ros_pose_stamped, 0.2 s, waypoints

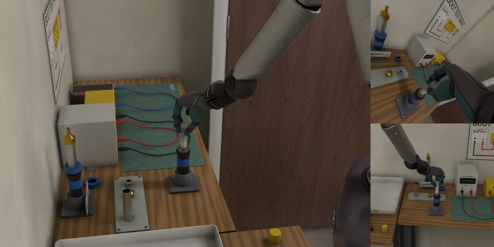R 577 -158 180, 22 -6 -97, 93 -29 23, 7, tips 14 38 124, 24 57 126, 5 62 125, -10 43 56, -22 42 51. Camera 114 805 779, 38 -79 -48, -90 -44 1
pose: {position: {x: 0.5772, y: -0.1578, z: 0.1798}, orientation: {x: 0.800, y: 0.589, z: 0.073, w: 0.091}}
gripper: {position: 0.0065}
thumb: {thumb_x: 0.0144, thumb_y: 0.0377, thumb_z: 0.1236}
index: {index_x: 0.0238, index_y: 0.0569, index_z: 0.1256}
middle: {middle_x: 0.0054, middle_y: 0.0616, middle_z: 0.1249}
ring: {ring_x: -0.0102, ring_y: 0.0428, ring_z: 0.0561}
little: {little_x: -0.0220, little_y: 0.0417, little_z: 0.0507}

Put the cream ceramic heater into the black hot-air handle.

pose: {position: {x: 0.5776, y: -0.1584, z: 0.1847}, orientation: {x: 0.799, y: 0.588, z: 0.075, w: 0.100}}
gripper: {position: 0.0000}
thumb: {thumb_x: 0.0174, thumb_y: 0.0576, thumb_z: 0.1156}
index: {index_x: 0.0213, index_y: 0.0454, index_z: 0.1210}
middle: {middle_x: 0.0054, middle_y: 0.0511, middle_z: 0.1209}
ring: {ring_x: -0.0104, ring_y: 0.0430, ring_z: 0.0561}
little: {little_x: -0.0215, little_y: 0.0413, little_z: 0.0510}
